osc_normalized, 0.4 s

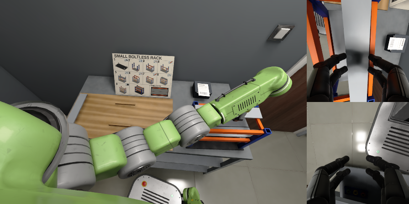R 158 -221 516, -1 -21 -98, -31 93 -19, 40, tips 18 -28 147, 18 28 147, -18 28 147, -18 -28 147. L 541 -207 1070, 15 9 -99, 95 26 17, 51, tips 18 32 146, 18 -35 147, -18 -33 146, -18 33 147. Base. Head 20 55. Camera 101 22 1626, 54 20 -82, 34 -94 0

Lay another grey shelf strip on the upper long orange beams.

[0.000, 0.000, 0.000, 0.000, 0.000, 0.000, 0.37, 0.000, 0.000, 0.000, 0.000, 0.000, 0.000, 0.000, 0.000, 0.000, 0.000, 0.000, 0.000, -0.007, 0.014, -0.024, -0.026, -0.010, 0.001, 0.43, 0.000, 0.000, 0.000, 0.000, 0.000, 0.000, 0.000, 0.000, 0.000, 0.000, 0.000, 0.000, 0.000, 0.000, 0.000, 0.000, 0.000]
